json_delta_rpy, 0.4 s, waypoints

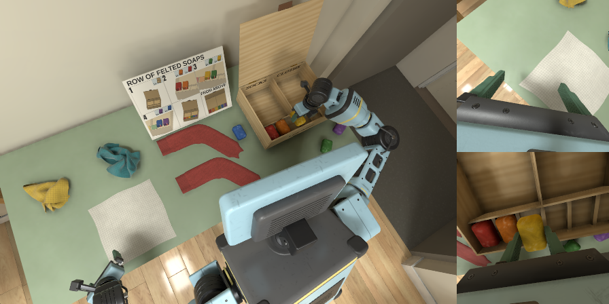R 473 -400 957, -1 0 -100, -2 -100 0, 46. L 306 545 937, 44 25 -86, 50 -86 0, 110. Base. Camera 269 181 1868, 21 -23 -95, -49 -87 10

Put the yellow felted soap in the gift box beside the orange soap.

{"right": {"position": {"x": -0.1, "y": -0.2, "z": -8.4}, "rotation": {"roll": -0.1, "pitch": 0.0, "yaw": 0.0}, "grip": 0.39}, "left": {"position": {"x": -0.1, "y": -0.1, "z": -0.1}}, "base": {"forward": 0.1, "left": -0.2, "turn_left": 0.0}}
